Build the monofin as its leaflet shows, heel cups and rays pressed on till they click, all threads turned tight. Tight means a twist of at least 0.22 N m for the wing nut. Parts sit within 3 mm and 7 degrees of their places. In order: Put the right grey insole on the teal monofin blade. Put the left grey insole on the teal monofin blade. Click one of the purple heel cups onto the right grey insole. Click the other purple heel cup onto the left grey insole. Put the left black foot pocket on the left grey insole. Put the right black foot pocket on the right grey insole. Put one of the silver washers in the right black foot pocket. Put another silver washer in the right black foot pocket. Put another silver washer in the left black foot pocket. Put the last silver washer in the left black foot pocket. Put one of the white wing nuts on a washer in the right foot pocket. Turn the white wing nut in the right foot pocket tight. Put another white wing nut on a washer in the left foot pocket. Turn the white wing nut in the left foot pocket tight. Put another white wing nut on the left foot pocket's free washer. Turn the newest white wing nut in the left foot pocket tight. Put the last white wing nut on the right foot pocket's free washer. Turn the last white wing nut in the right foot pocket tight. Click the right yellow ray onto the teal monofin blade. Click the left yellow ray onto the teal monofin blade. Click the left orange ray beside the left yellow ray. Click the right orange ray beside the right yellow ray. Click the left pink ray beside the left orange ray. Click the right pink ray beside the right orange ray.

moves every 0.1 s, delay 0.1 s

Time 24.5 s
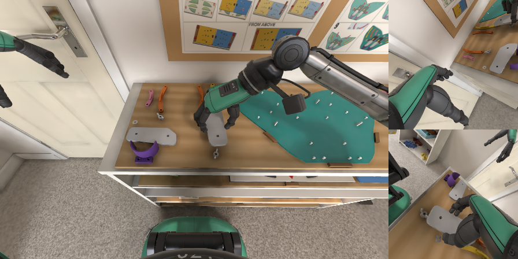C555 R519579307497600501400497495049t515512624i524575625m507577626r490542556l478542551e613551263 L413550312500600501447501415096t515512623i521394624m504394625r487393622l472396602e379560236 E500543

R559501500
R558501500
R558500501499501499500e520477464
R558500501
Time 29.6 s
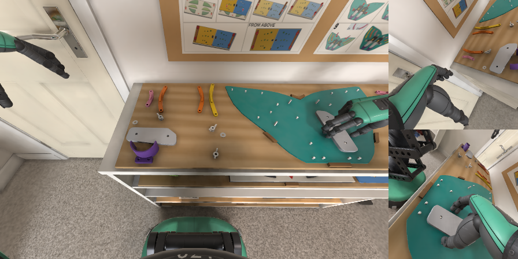C555 R611589309498600504400497504065t515505624i524584625m506585626r490540562l479539556e629529229 L413550312500600501447501415096t515512623i521394624m504394625r487393622l472396602e379560236 E500543

R495470504i500502500m500502500r500500502
R486465510t500501500i500504500m500504500r500500502l500501501
R475465519
R465473527499500500500l500501501
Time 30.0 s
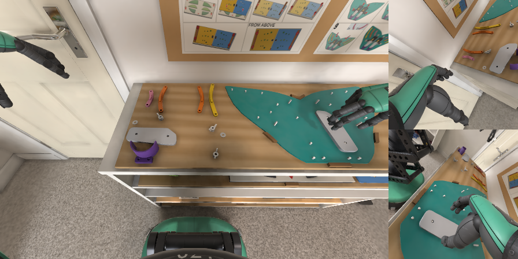C554 R607577312498600504400497504066t515506624i524587625m506587626r490540565l479538558e628531232 L413550312500600501447501415096t515512623i521394624m504394625r487393622l472396602e379560236 E500543

R460483532499501500500l500500501
R456493533l500500501
R453497532500502500500
R451499529500503500500e486515534
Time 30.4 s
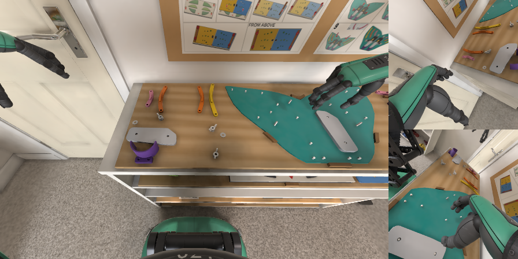C555 R590571324498600503400498505068t515506624i524588625m506589626r490540566l479539559e624541247 L413550312499600501447501415096t515512623i521394624m504394625r487393622l472396602e379560236 E500543

R450499527500504500500
R449500524501505500500
R448500521501506501500
R447500518500508501500
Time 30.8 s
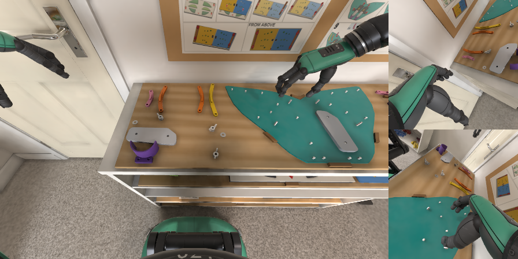C555 R570571335498600502401498511068t515506624i524588625m506589626r490540566l479539560e617546259 L413550312499600501447501415096t515512623i521394624m504394625r487393622l472396602e379560236 E500543

R446500515500510500500
R445500511501511500500e486504518
R444500506501513500500e487502516
R444500502500515501500
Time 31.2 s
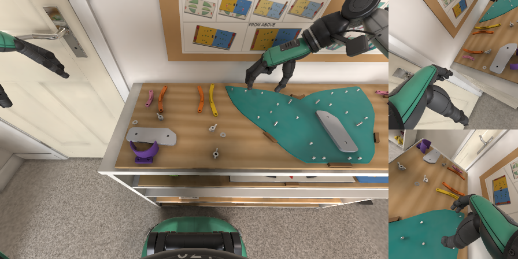C555 R547571340498600502403498525068t515506624i524588625m506589626r490540566l479539560e611548268 L413550312499600501447501415096t515512623i521394624m504394625r487393622l472396602e379560236 E500543

R444500499500516501500
R445500496501518501500
R446500492501519500500
R449500488500520500500
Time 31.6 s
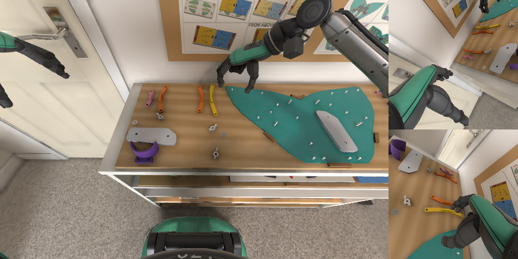C555 R525571340498600502412498547068t515506624i524588625m506589626r490540566l479539560e604550275 L413550312499600501447501415096t515512623i521394624m504394625r487393622l472396602e379560236 E500543

R453499486500520500500
R457499485501520501500
R459500484501520501500
R461500483500520501500e475499517
